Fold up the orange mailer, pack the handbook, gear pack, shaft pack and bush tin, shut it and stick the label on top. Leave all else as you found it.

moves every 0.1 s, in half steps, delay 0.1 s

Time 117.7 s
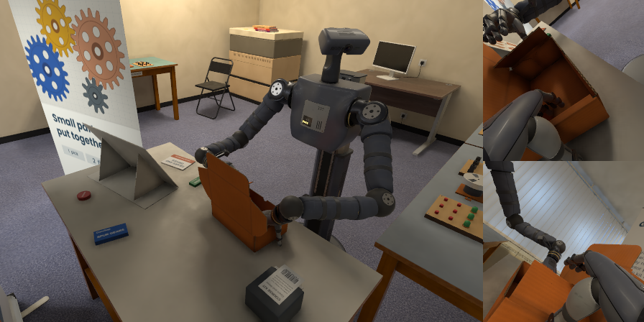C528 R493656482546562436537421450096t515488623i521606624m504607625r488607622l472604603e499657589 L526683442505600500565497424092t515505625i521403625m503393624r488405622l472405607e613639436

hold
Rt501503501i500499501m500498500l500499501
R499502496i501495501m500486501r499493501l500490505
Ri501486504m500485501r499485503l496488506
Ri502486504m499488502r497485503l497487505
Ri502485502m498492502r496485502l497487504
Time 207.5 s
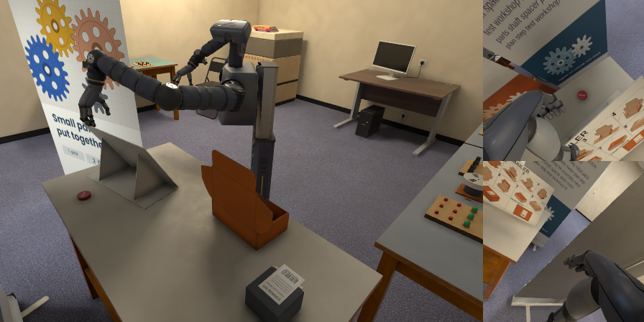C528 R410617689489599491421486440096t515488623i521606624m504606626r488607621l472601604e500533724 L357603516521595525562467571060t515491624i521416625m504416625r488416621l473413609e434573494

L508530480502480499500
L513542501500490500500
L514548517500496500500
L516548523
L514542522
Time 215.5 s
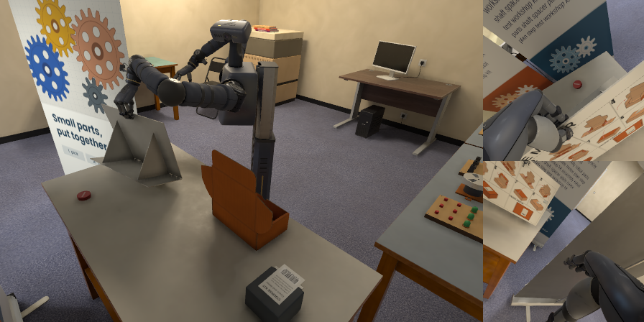C528 R410617689489599491421486440096t515488623i521606624m504606626r488607621l472601604e500533724 L378609544511599513563483575000t516463624i522451625m503451625r488451621l474450608e437568493

L526496563500536500500
L526498563500536500500
L526498563502538499500
L526498563500538497500
L527498562499538498500e486488518
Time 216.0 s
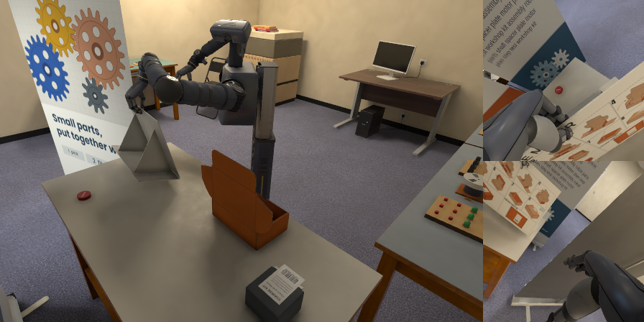C528 R410617690489599491421486440096t515488623i521606624m504606626r488607621l472601604e500533724 L384609560515599509585483550000t515463624i522451625m503451625r488451621l473449608e434567496

L526500563500538500500
L527498562500536500500
L527498562502536499500
L525498558502536499500
L521498554500532500500
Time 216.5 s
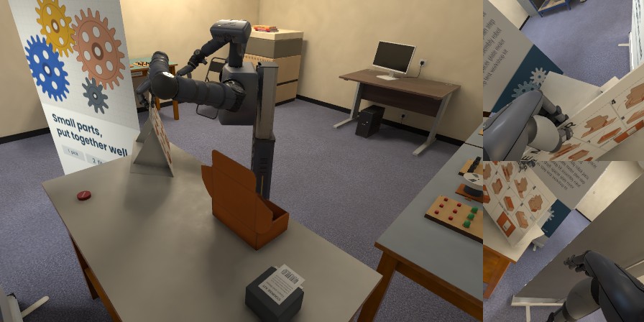C528 R410617690489599491421486440096t515488623i521606624m504606626r488607621l472601604e500533724 L392609576517598503597483518000t515463624i522451625m503451625r488451621l473449608e429565502

L516498540500524500500
L511498526502516499500i497518491m502509495r500501500
L507498513
L502498503500502500500
Lm499507496r500502499
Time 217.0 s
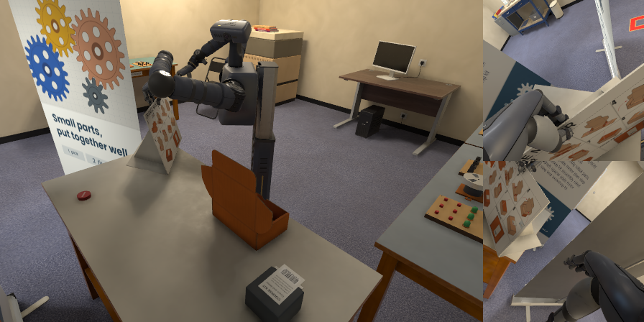C528 R410617690489599491421486440096t515488623i521606624m504606626r488607621l472601604e500533724 L396609586518598500598482498000t515463624i522451625m506451625r488450621l473449608e426565506

hold
hold
L500502500m501509495
L500510500
L502518499
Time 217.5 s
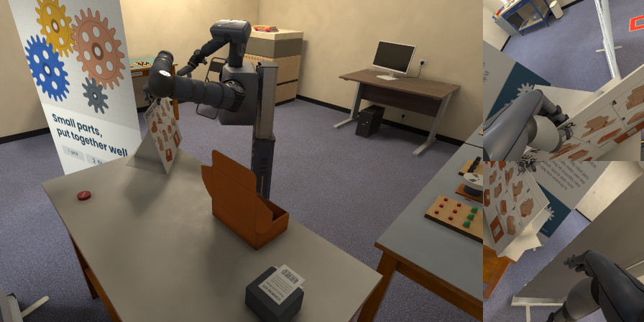C528 R410617690489599491421486440096t515488623i521606624m504606626r488607621l472601604e500533724 L396609586518598499598482498000t515463624i522451625m504451625r488451621l473449608e426565506

L499524498m499508496e500506497
L494526499
L488524501
L478520501m501509494
L468516501
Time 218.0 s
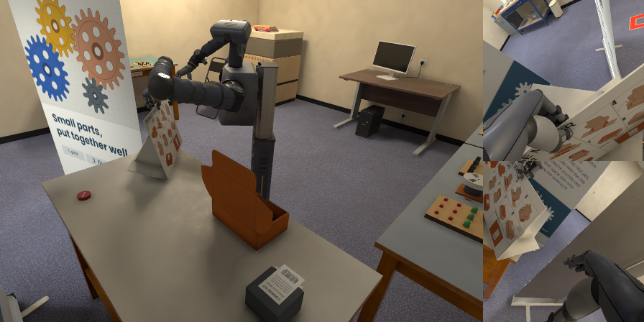C528 R410617689489599491421486440096t515488623i521606624m504606626r488607621l472601604e500534724 L394615586518598499598482498000t515463624i522451625m503451625r487450621l473449608e425568506

L463514500500500497500m503510494
L461514501
L461514501500500493500
L461516501500500490500m500508496
L461518501499500488500m499507497
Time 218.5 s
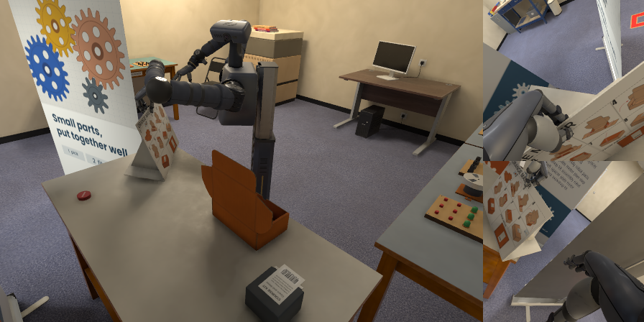C528 R410617689489599491421486440096t515488623i521606624m504606626r488607621l472601604e500534724 L385620586521598500598479498000t516463624i522451625m506451625r488451621l473449608e422571508

L464518501499500488500
L470516502499500488500
L474514501500500490500m500508495e489504515
L480510500501500492500e493502510
L487506499501500494500
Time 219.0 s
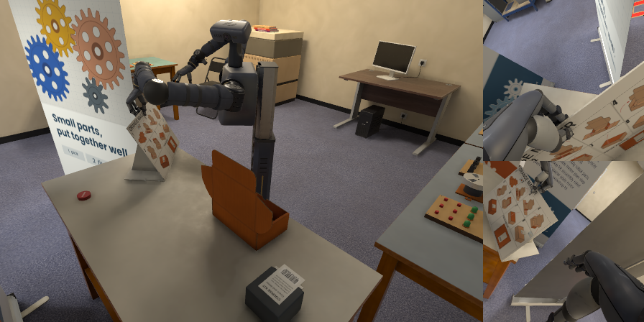C528 R410617689489599491421486440096t515488623i521606624m504606626r488607621l472601604e500533724 L376624586532595499595468498000t515463624i522451625m505451625r487450621l473448608e419574512

hold
L500500500
hold
hold
L500502500t500484494i498509496m500504498r500501499
Lt500499500i500501500m500501500r500501500
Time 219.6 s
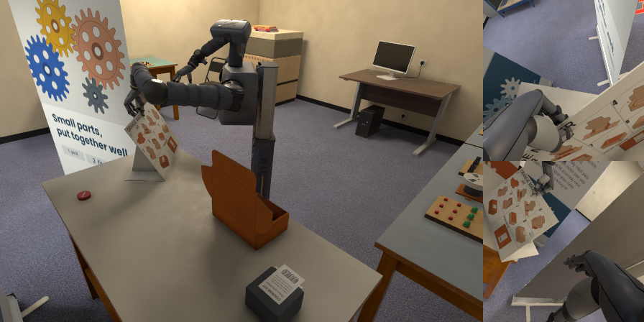C528 R410617689489599491421486440096t515488623i521606624m504606626r488607621l472601604e500533724 L374625586534594500594466498000t516463624i522451625m506451625r487450621l473448608e418574513

Lt500502500i500499500m500499500r500498500l500498500
Lt500503500i501498500m500497500r500497500
Lt500503500i501494501m500496500r500496500l500495500
Lt500506499i501488500m500489500r500492500l499492500
Lt500516500i500477499m500486500r500481501l499483501
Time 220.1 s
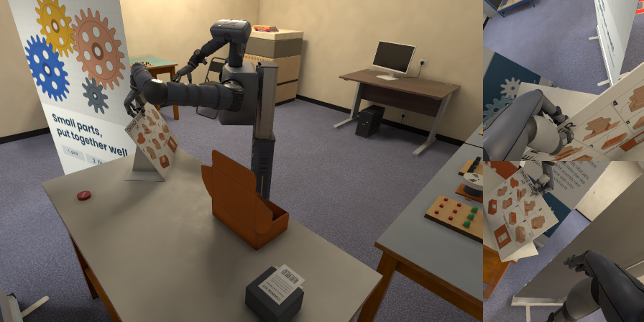C528 R410617690489599491421486440096t515488623i521606624m504606626r488607621l472601604e500533724 L374625586534594500594466498005t515467624i522449626m506447625r487446621l473445608e418575513

Lt500521500i499469497m499478500r500478500l500477501
Lt500514500i499482499l500482501
Lt500506500i499491500m499487500r500489500l501488500
Lm499494500
hold
